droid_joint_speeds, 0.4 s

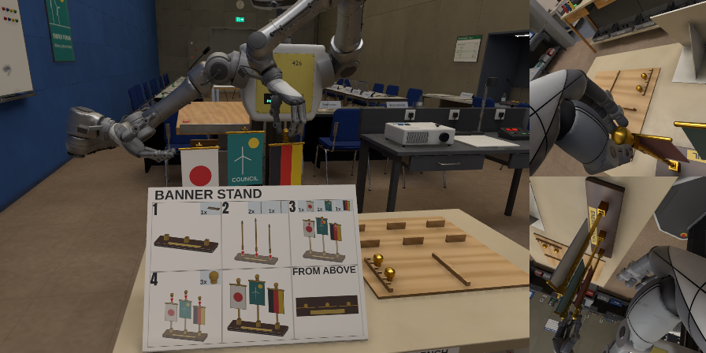R joints -10 53 20 89 -53 100 -76, 407 -427 293, 23 91 33, -10 36 -93, 104, tips 9 -10 133, 25 112 135, 7 113 135, -11 113 131. L joints 130 17 -108 99 -77 80 -39, 469 -69 314, 0 0 -100, -70 -71 0, 22, tips 15 -30 134, 25 -68 135, 6 -67 135, -12 -62 131. Torso joints 788. Base. Camera 1481 -293 509, -94 15 -31, 15 99 2

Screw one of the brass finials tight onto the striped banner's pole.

[0.00, 0.00, 0.00, 0.01, 0.00, 0.00, 0.00, 0.00, 0.000, 0.000, 0.000, 0.000, 0.000, 0.000, 0.000, 0.000, 0.000, 0.000, 0.000, 0.000, -0.18, -0.18, -0.20, -0.68, 0.95, 0.51, 1.01, 0.68, -0.003, 0.008, -0.001, 0.000, -0.016, 0.000, 0.000, -0.017, 0.000, 0.000, -0.031, 0.000, 0.001, 0.000, 0.000, 0.000]
